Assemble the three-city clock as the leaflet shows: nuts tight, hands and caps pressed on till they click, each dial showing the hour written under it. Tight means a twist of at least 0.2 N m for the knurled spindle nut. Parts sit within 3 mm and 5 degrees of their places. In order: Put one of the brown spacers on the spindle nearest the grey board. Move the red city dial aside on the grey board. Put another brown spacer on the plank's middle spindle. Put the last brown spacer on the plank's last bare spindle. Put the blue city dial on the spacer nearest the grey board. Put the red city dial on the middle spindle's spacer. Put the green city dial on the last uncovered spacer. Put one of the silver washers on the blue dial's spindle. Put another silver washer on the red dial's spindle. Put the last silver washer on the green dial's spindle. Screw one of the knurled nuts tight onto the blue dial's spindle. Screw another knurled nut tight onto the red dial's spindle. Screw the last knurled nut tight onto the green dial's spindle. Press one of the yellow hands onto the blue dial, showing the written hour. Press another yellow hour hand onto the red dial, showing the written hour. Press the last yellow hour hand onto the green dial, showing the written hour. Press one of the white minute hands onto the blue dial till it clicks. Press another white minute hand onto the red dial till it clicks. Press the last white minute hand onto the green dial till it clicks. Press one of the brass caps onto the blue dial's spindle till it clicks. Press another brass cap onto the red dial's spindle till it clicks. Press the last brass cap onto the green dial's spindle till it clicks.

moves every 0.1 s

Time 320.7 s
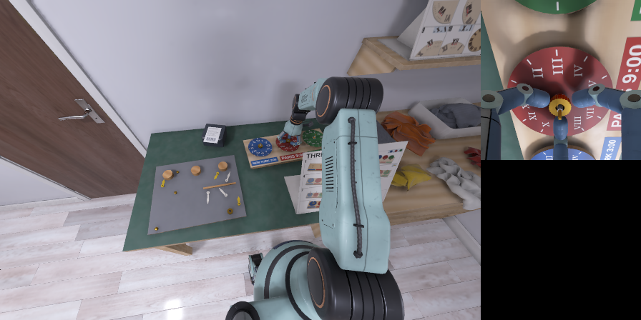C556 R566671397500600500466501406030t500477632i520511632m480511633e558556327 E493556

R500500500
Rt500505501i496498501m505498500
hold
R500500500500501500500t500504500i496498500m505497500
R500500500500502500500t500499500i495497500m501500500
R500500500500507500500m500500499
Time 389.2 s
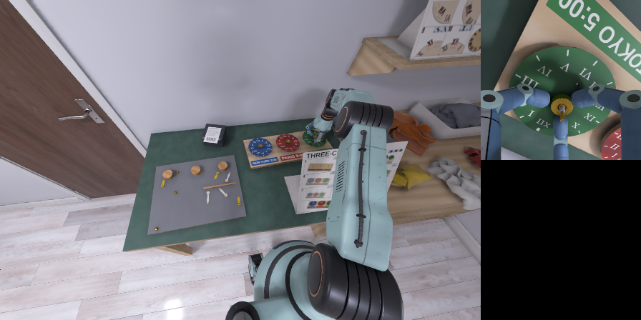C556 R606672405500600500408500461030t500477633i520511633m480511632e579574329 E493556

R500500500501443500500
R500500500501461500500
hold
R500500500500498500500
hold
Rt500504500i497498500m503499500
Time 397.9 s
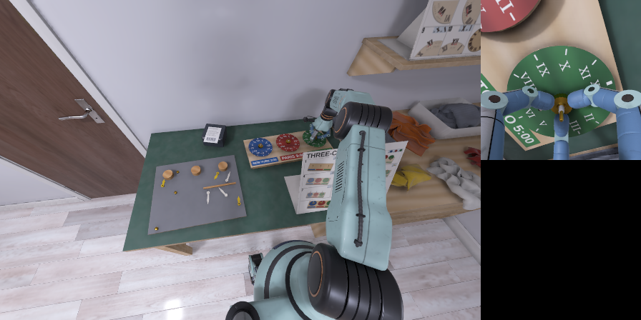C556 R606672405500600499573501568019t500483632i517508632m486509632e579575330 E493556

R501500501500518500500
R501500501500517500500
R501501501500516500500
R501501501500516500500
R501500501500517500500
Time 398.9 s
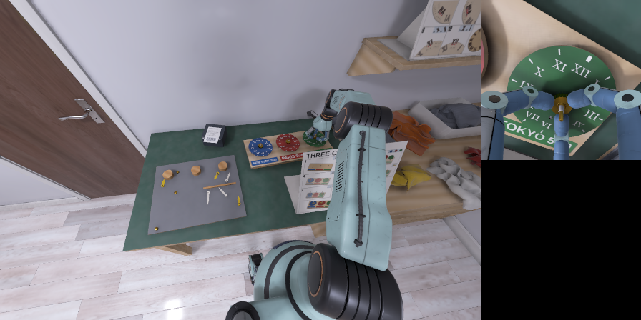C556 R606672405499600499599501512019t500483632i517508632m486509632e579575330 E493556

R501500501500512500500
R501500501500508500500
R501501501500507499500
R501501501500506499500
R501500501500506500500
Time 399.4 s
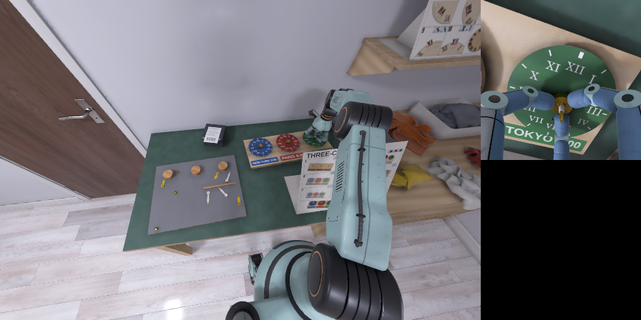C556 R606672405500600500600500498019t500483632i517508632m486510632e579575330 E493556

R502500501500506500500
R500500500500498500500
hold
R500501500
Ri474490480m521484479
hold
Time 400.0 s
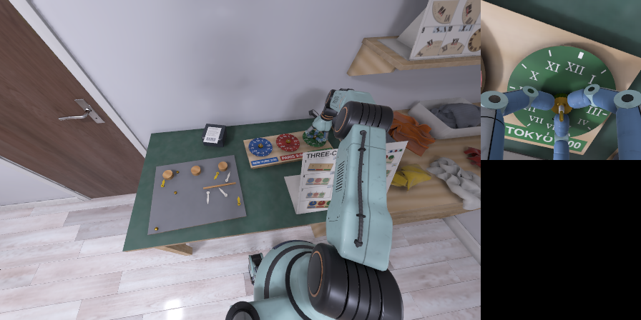C556 R606672405500600500600500499019t500483632i517508632m486509632e579574329 E493556

R500501500500501500500
R500501500500504500500
R500501500500506500500
R500501500499506500500
R500501500499506500500
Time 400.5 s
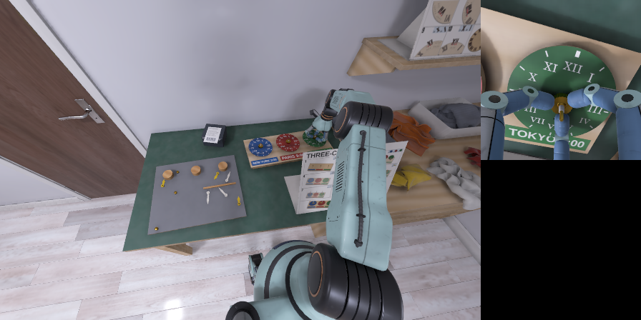C556 R606672405500600500600500492019t500483632i517508632m486510632e579575329 E493556

R500500500500499500500i473491479m520483478
hold
hold
hold
hold
R500500500500497500500t500510493i483493489m514489488
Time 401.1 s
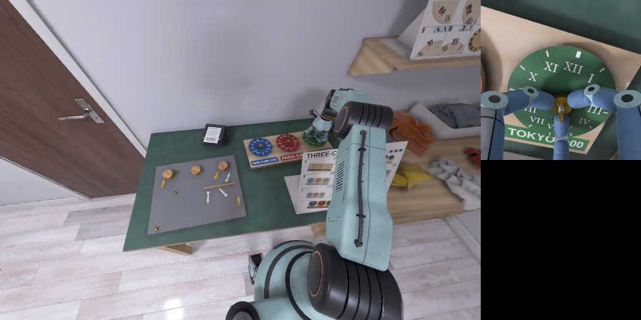C556 R606672405500600500600500495019t500483632i517508632m486509632e579574329 E493556

R500500500500493500500t500502499i496499499m503498499
R500500500500491500500t500498500i501501500m499501500
R500499500500491500500t500496500i504502500m497502500
R500495500t500495500i504502500m496503500
R499489499500498500500
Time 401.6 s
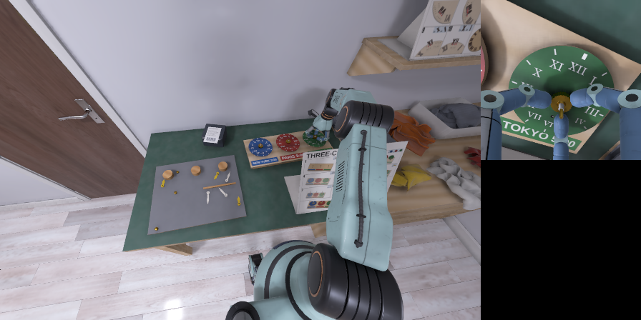C556 R606670404500600500600500508027t500478632i520510633m482511632e579574329 E493556

R494479496500493500500
R485474492500486500500i501501500m498501500
R471480486500481500500t500499501i500501500m499500500
R458490479500478500500m499500500
R453498476500475500500
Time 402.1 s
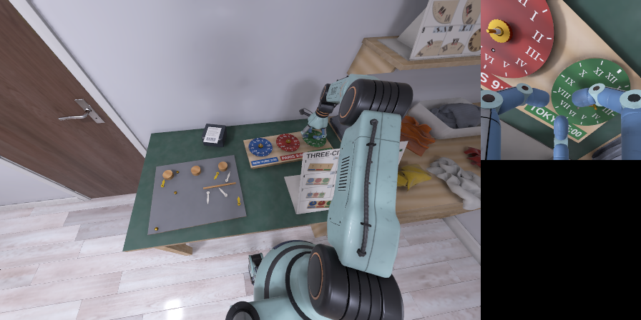C556 R591661397500600501592500539031t500476633i520511633m480512633e572557325 E493556

R451501475499472500500
R452502475499470500500
R452501475499469501500
R452501475499468501500
R452502476500466500500
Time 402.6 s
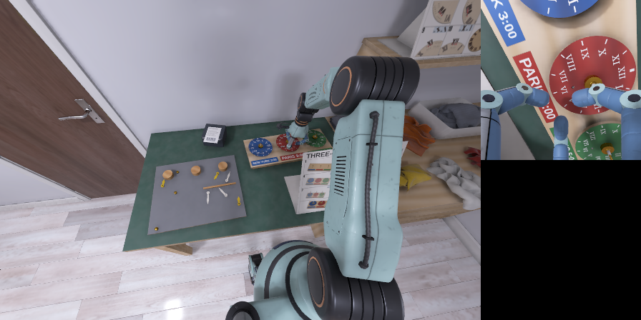C556 R564662383500600500554500584031t500476633i520511633m480512633e558543319 E493556

R452502476500464500500
R452502475499463501500
R452502475499461501500
R452502476500460500500
R452502475500460500500
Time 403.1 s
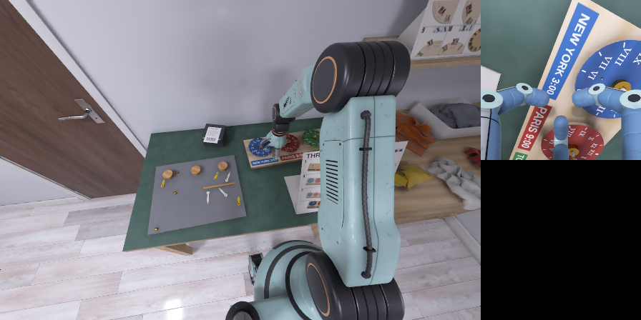C556 R538663370501600500483500599031t500476633i520511633m480512633e545536313 E493556

R452502475499459500500
R453502476499458501500
R453502476499458501500
R452501478499458500500
R450501481500457500500
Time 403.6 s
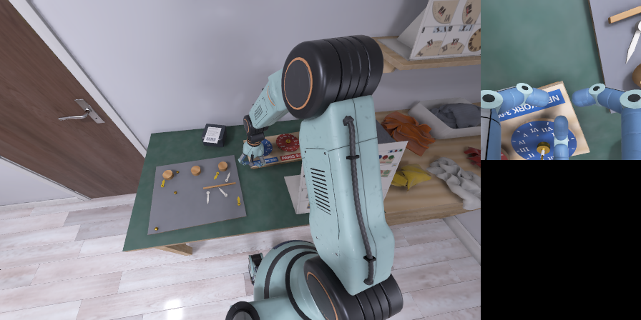C556 R511664357501600500417501556031t500476633i520511633m480512633e531533307 E493556

R449502484500457501500
R448502486499457501500
R448502488499458500500
R447502490500457501500
R447502490500458501500
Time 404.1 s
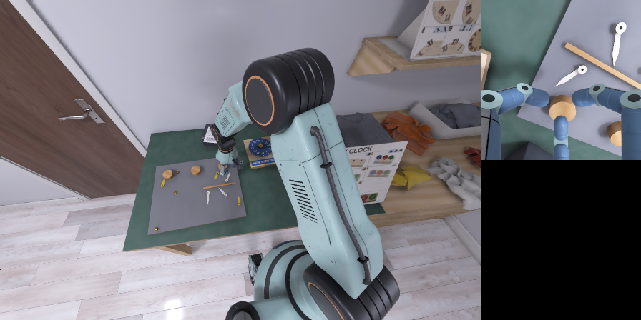C556 R482665350501600500403501478031t500476633i520511633m480512633e516536304 E493556

R447502490500458501500
R447502490500458501500
R447502490500459500500
R447502489500461500500
R447502489499462501500
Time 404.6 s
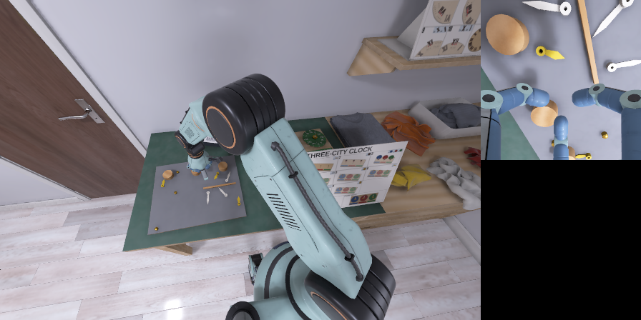C556 R453666344501600500446501416031t500476633i520511633m480512633e501543301 E493556

R447502490499463501500
R448502490500464501500
R447502490500465501500
R447502490500468501500
R446502489500469501500
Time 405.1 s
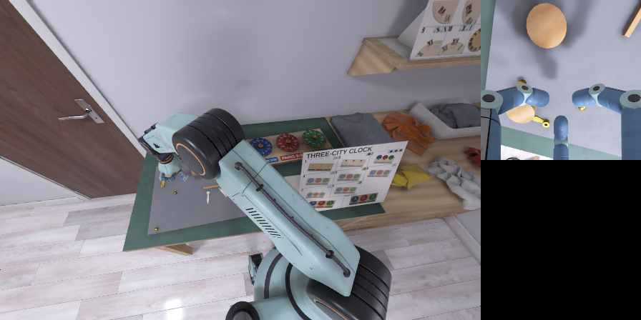C556 R424667339501600500509500400031t500476633i520511633m480512633e486557297 E493556

R448502490500471501500
R454504491500473501500
R462506493500475501500
R477509496500477501500
R492510499500481501500
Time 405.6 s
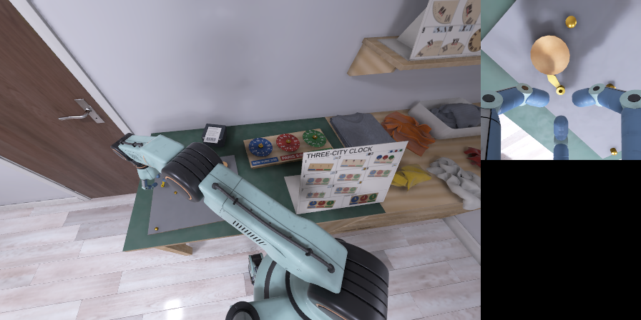C556 R405671335501600500554499416031t500476633i520511633m480512633e475576293 E493556

R498507500500489501500
hold
hold
hold
R501504500t500506500i495498500m504497500
R501508499
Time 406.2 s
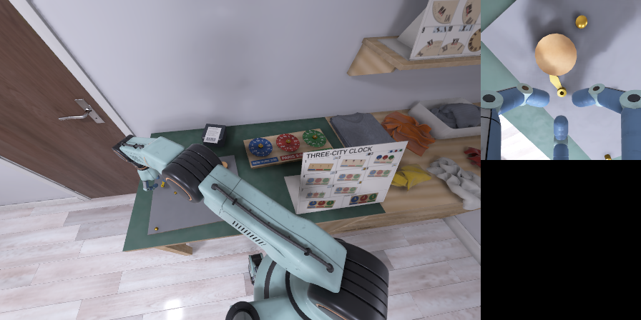C556 R404672335500600500559500420029t500478633i519511633m481511633e474578293 E493556

R500514498500499500500i495498500m504497500
R499519498t500501498i497498498m503499498
R500517499t500505497i492495495m508496495
R500511500t500501499i497498498m503499498
Rt500504498i494496497m506497497
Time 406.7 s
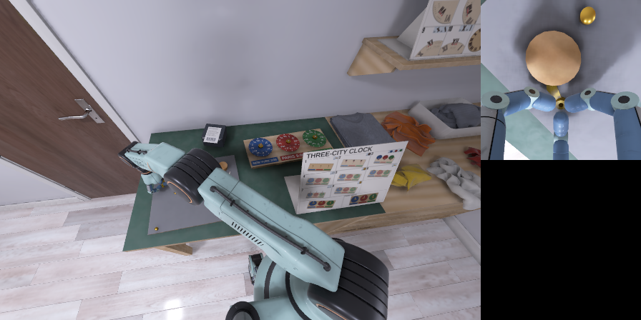C556 R404680334500600500560500420012t500485631i511506630m488507629e473583293 E493556

Rt500498502i504502503m497502503
R500500500
Rm496502503
Rm497501502
Rm497501502
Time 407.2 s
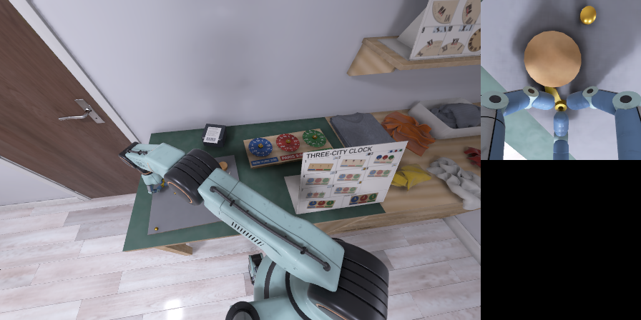C556 R404680334500600500560500420017t500483632i514508632m487508631e473583294 E493556

hold
Rm497501503
Rm497502503
Rt500504500i497498500m500500503
Rt500505500i496498500m503498501
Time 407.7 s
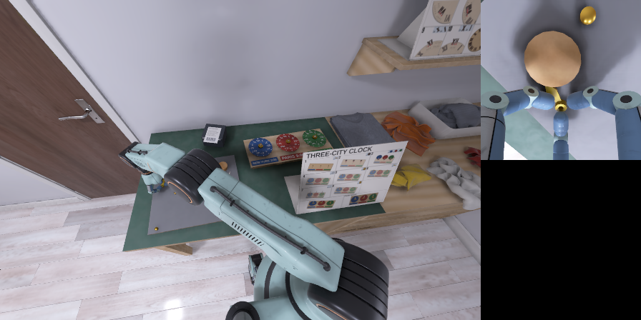C556 R404680334500600500560500420016t500484633i514508633m487508632e473583294 E493556

Rt500505500i496498500
Rt500504500i496498500m503498501
Rt500504500i496497500m503498501
Rt500499500i496497500m503498501
Ri500500499m503498501
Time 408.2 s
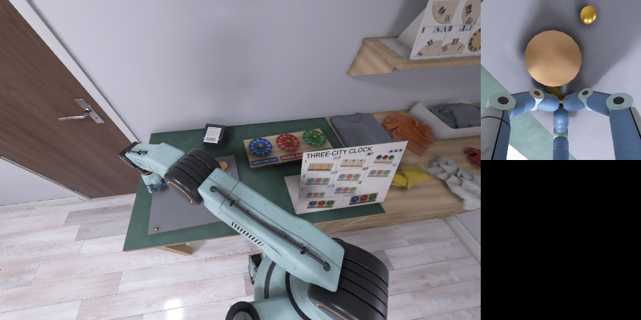C556 R404680334500600500560500420006t500489633i510506634m491505632e473583294 E493556

Rt500499499i500500499m504498501
hold
Rt500501499i498499499m500501500
Rt500503498i495497497m501499498
hold
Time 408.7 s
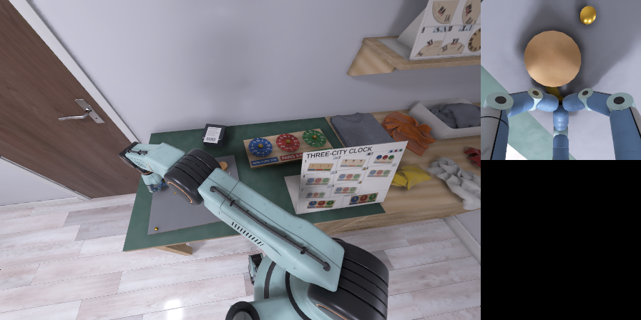C556 R404680334500600500560500420003t500488632i509505633m495503631e473583293 E493556

hold
Rt500502499i497498498m501500500
hold
hold
R500495500
